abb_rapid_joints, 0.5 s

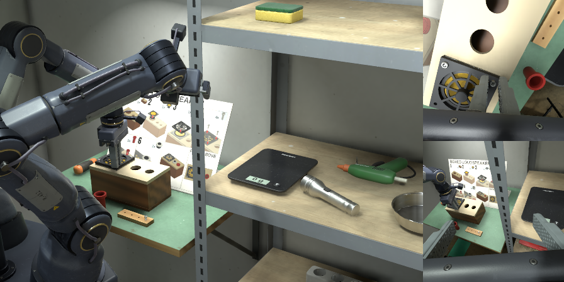R joints 5 -37 -10 105 23 70 128, 298 -283 480, 72 48 -50, 51 -86 -9, 110. L joints -35 40 -34 95 2 53 120, 489 148 123, 0 0 -100, -91 -41 0, 14. Torso joints 479. Base. Camera -610 -1095 876, 72 57 -39, 62 -79 -2
T_ROB_R: MoveAbsJ [5.1,-37.0,-10.1,104.6,23.3,70.2,127.9], vmax, fine, tool0;
T_ROB_R: g_MoveTo 110.0;
T_ROB_L: MoveAbsJ [-34.7,40.3,-34.4,94.5,1.9,52.9,119.6], vmax, fine, tool0;
T_ROB_L: g_MoveTo 13.7;
Set_torso [478.6];
Set_base [0.0,0.0,0.0];

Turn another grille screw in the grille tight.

T_ROB_L: MoveAbsJ [-28.1,38.1,-24.7,94.4,-6.2,53.2,87.3], vmax, fine, tool0;
T_ROB_L: g_MoveTo 0.0;
Set_base [0.1,0.0,0.0];
